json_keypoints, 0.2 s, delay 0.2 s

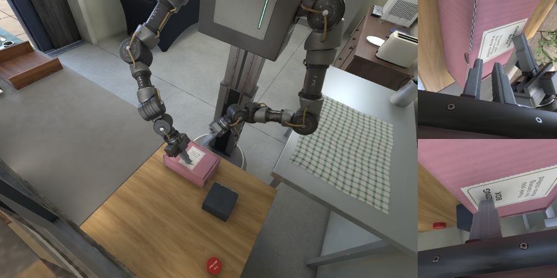R 484 25 96, 3 62 -78, -100 3 -1, 0. L 371 37 116, 69 -37 -62, 67 -2 75, 15. Base. Camera 901 270 895, -57 -23 -79, -50 86 11
{"right": {"points": [480.9, -49.1, 190.0, 494.0, 25.1, 96.1, 474.0, 25.7, 95.9]}, "left": {"points": [288.3, 81.4, 190.9, 382.2, 36.1, 129.0, 358.9, 37.0, 102.8]}, "base": [0.0, 0.0, 0.000]}

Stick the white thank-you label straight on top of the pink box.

{"right": {"points": [477.3, -48.7, 196.4, 490.4, 24.9, 102.0, 469.8, 25.5, 101.8]}, "left": {"points": [274.0, 159.7, 217.9, 381.2, 113.6, 171.1, 331.1, 115.1, 115.2]}}
